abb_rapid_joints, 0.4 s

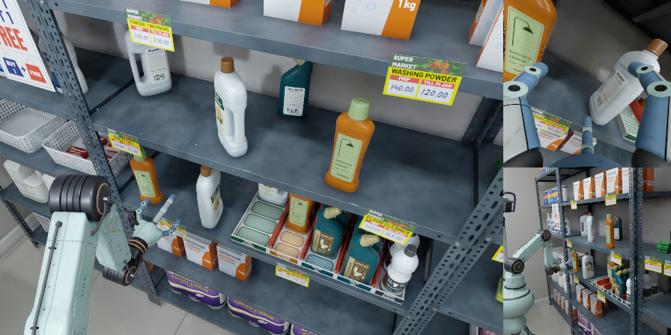R joints -23 48 129 19 -92 89, 558 156 136, 100 6 0, 6 -100 -1, 129, tips 0 -71 147, 64 37 146, -63 37 147. Torso joints 313. Base. Camera -38 -436 1071, 66 30 -69, 41 -91 0
MoveAbsJ [-22.9,47.7,129.4,19.2,-92.2,89.3], vmax, fine, tool0;
g_MoveTo 129.1;
Set_thumb [0.0,-71.5,146.9];
Set_index [63.7,36.6,146.1];
Set_middle [-62.8,36.7,146.8];
Set_torso [313.2];
Set_base [0.0,0.0,0.0];

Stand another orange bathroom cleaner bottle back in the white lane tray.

MoveAbsJ [-34.7,49.4,122.3,28.2,-87.6,86.1], vmax, fine, tool0;
g_MoveTo 128.8;
Set_thumb [0.0,-71.5,146.3];
Set_index [63.7,36.7,146.2];
Set_middle [-63.3,37.3,146.3];
Set_base [0.2,0.2,0.0];
